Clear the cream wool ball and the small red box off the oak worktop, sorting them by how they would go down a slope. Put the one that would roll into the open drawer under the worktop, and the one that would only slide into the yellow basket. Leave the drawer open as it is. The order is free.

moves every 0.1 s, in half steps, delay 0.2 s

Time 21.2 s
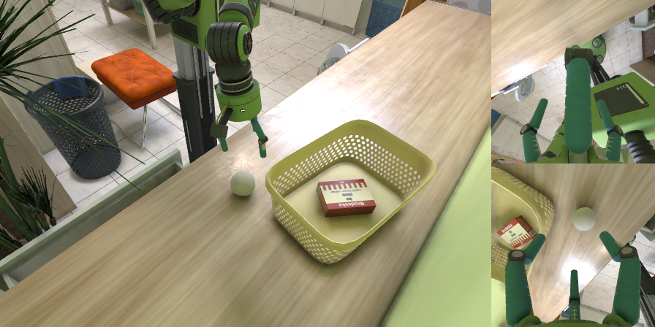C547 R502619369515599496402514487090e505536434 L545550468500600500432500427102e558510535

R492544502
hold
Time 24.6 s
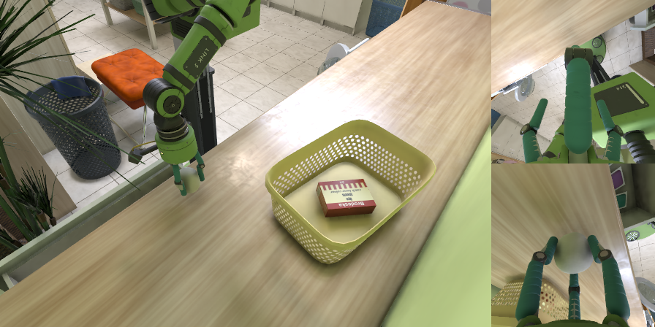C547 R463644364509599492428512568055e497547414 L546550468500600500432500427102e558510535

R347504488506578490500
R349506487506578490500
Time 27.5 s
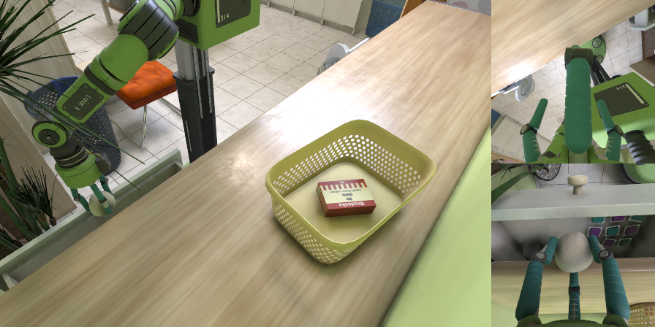C547 R411662358513599489522508597055e455564387 L545550469500600500432500427102e558510535

R506572495
R508568494
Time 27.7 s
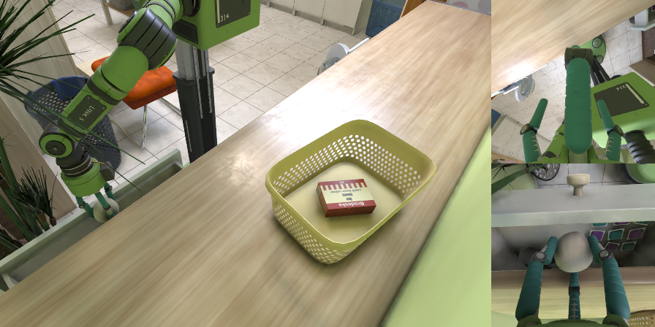C547 R411668358513599489522508597055e454568387 L545550468500600500432500427102e558510535

R510564493
R511558490
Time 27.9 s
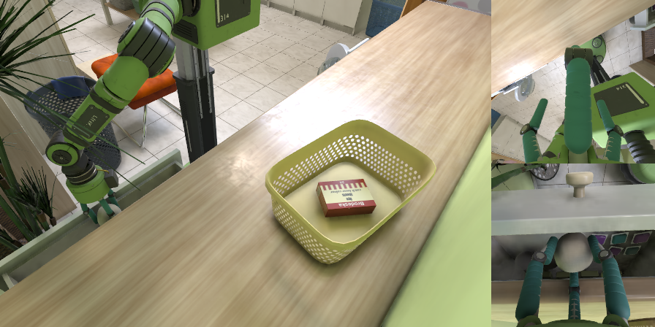C547 R412674357513599489522508597055e452572387 L545550469500600500432500427102e558510535

R512554489
R512550489
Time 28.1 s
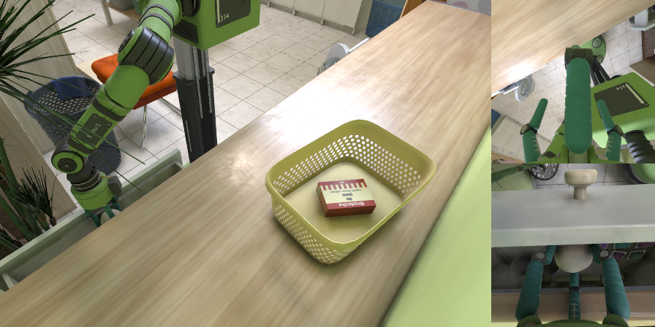C547 R412679357513599489522508597055e451576386 L545550468500600500432500427102e558510535

R511548490e505552506
R508544494e508556507
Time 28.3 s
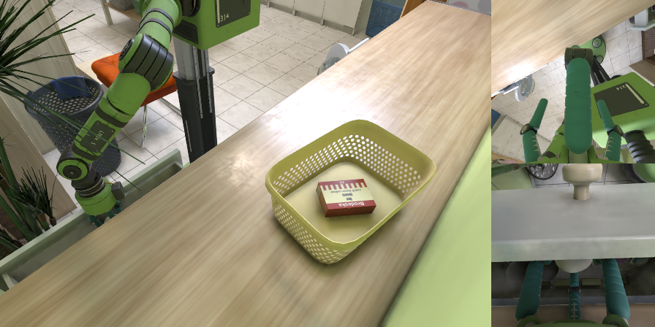C547 R413684356513599489522508597055e451579387 L545550468500600500432500427102e558510535

R506538495e512548510
R505526497e505532506
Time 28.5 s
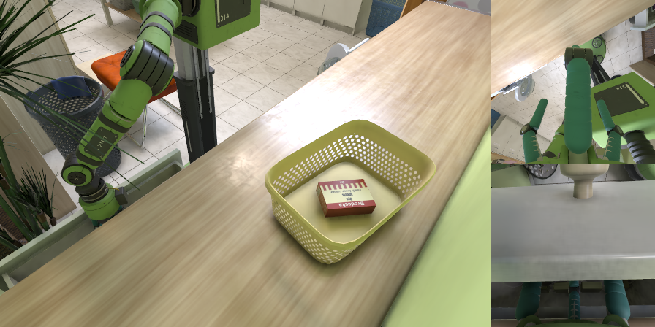C547 R414688355513599489523508597055e451583387 L545550468500600500432500427102e558510535

Re502514504
hold
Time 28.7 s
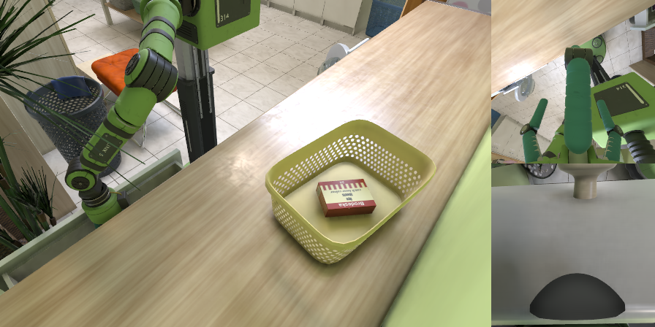C547 R415691355513599489522508597055e452588388 L545550468500600500432500427102e558510535

hold
hold
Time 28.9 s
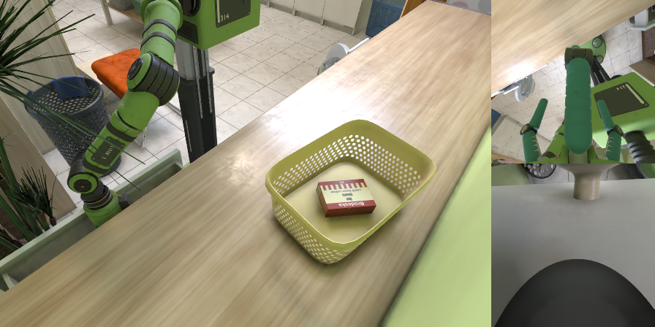C547 R415693354513599489522508597055e452589388 L545550468500600500432500427102e558510535

hold
hold
hold
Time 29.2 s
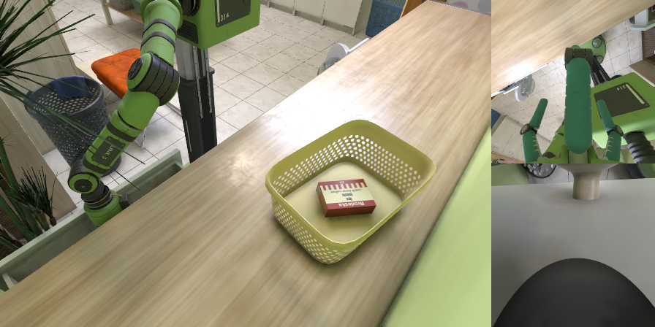C547 R415693354513599488522509597055e452589388 L545550469500600500432500427102e558510535

R500500500500500500520
hold
hold
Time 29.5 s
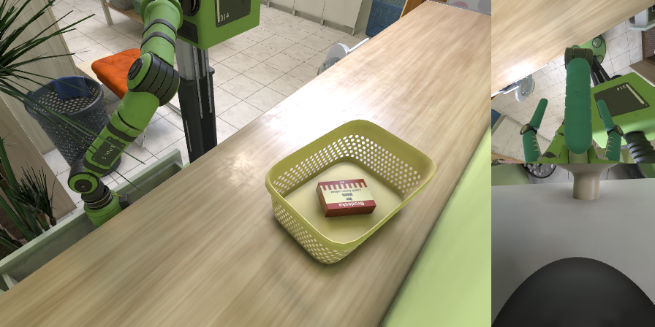C547 R415693354513599488522509597055e452589388 L545550468500600500432500427102e559510535

hold
R498496501500500500497
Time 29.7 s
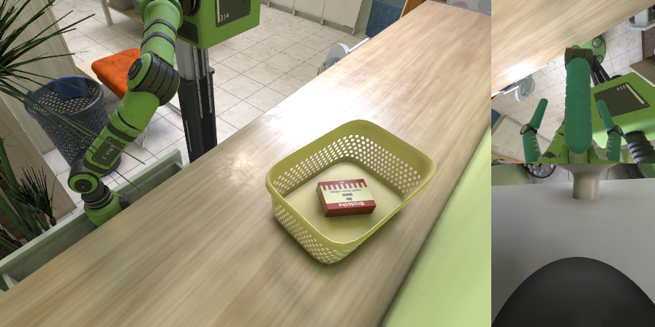C547 R415693354513599488522509597075e452589388 L545550469500600500432500427102e559510535

R496490502e510500502
R494478505500500500494e516498501
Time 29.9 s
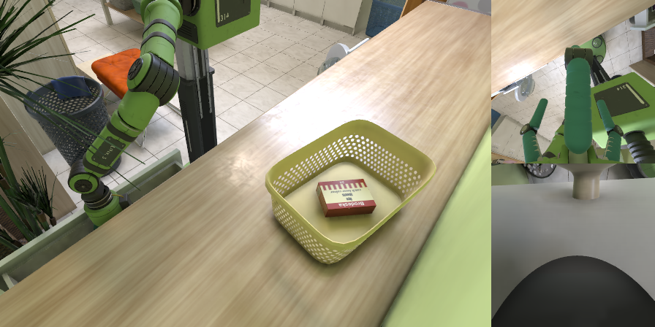C547 R415693354513599488522509597075e452589388 L545550468500600500432500427102e559510535

R492468506e523498501
R490460507e520492499
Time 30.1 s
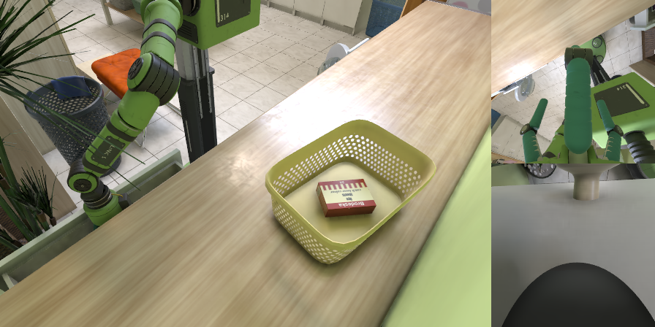C547 R415692354513599488523509597069e452589388 L545550468500600500432500427102e558510535

R490456507e517482498
R489454510e515476499
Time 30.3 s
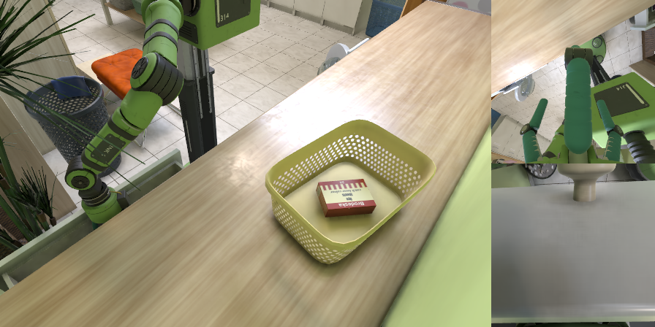C547 R414689355513599488523509597068e454589388 L545550468500600500432500427102e558510535

R486454512e507472496
R486450512
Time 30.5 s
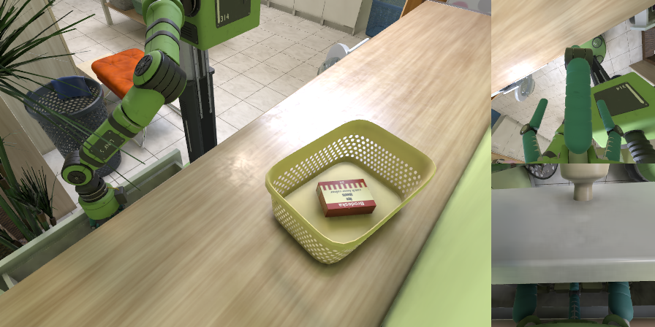C547 R413686356512599488522509597068e456588388 L545550468500600500432500427102e558511535

R489442513
R489428513
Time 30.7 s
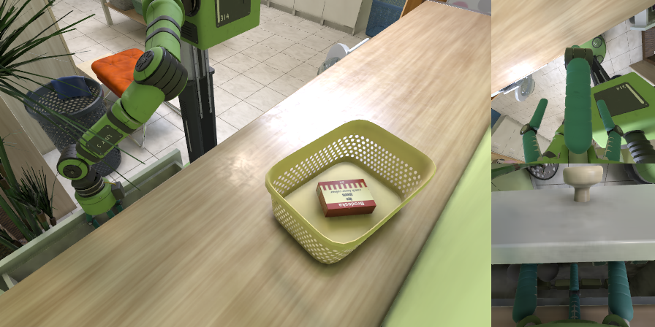C547 R412682357512599488523509597068e457586388 L545550468500600500432500427102e558510535

R489412513
R490398516502500499504
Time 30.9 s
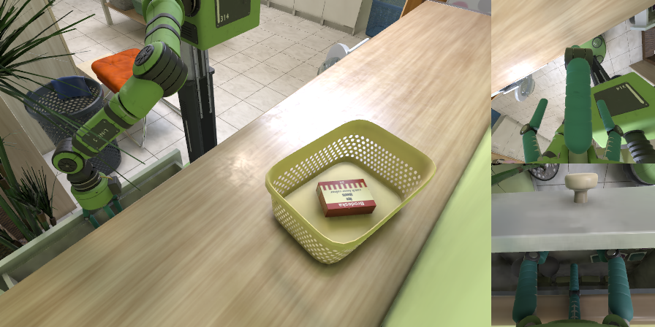C547 R411678358512599488523509597068e457583388 L545550468500600500432500427102e558510535

R498386522503500501500
R513380529507500505514
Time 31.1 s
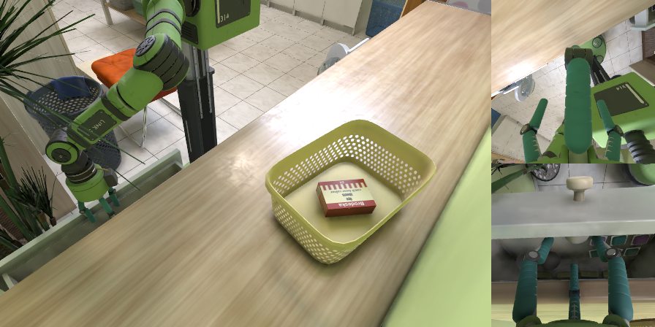C547 R410671359512599488522509597068e458579387 L545550468500600500432500427102e558510535

R535382540510500511500
R550386548515500515516
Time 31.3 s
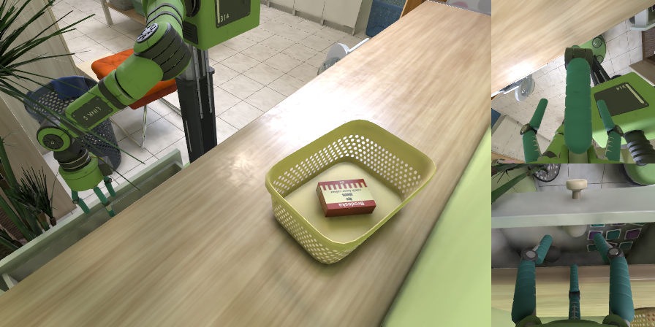C547 R410661360512599489522508597075e460573388 L545550468500600500432500427102e558510535

R556394552516500517500
R552406547515500515508
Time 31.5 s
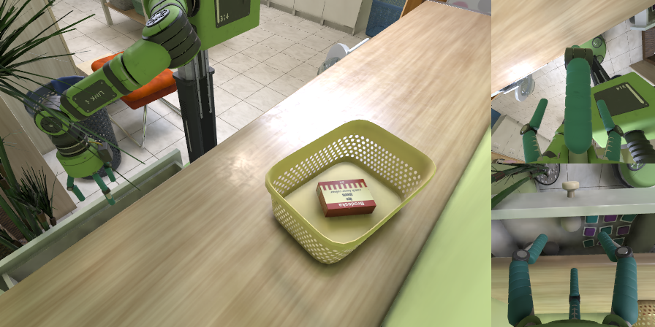C547 R413652363509599491522506597088e465567389 L545550468500600500432500427102e558510535

R541428539513500511500
R527452526
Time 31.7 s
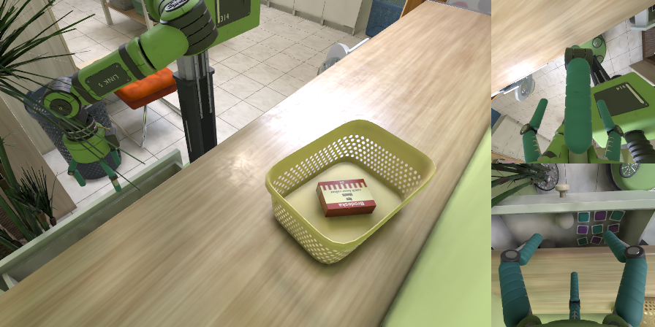C547 R417643368505600495522504597100e474563393 L546550468500600500432500427102e558510535

R515476515506500503500
hold
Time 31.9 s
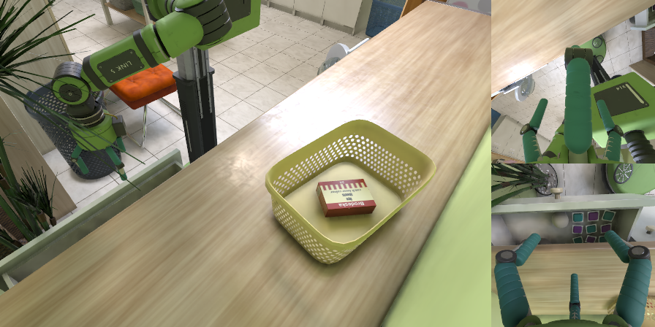C547 R421637371501600498522501598102e480559396 L546550469500600500432500427102e558510535

hold
hold
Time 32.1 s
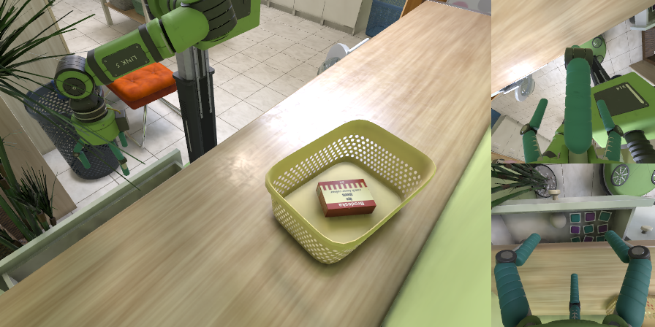C547 R422635372500600500522500598102e483558398 L545550469500600500432500427102e558510535

hold
hold
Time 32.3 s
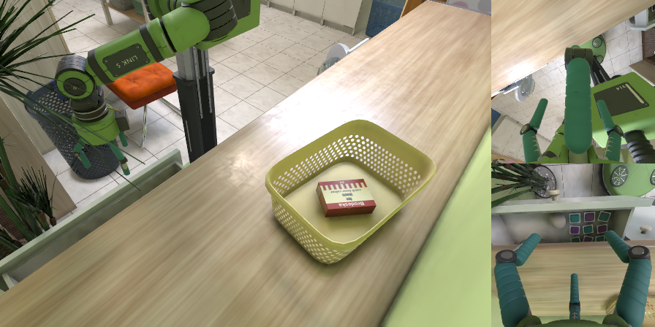C547 R422635372500600500522500598102e483558398 L545550468500600500432500427102e558510535

hold
hold
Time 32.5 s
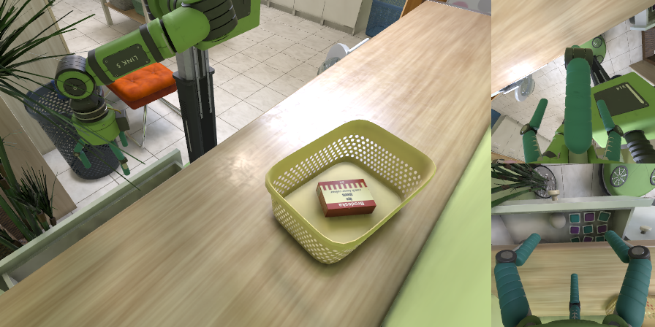C547 R422635372500600500522500598102e483558398 L545550469500600500432500427102e558510535

hold
hold
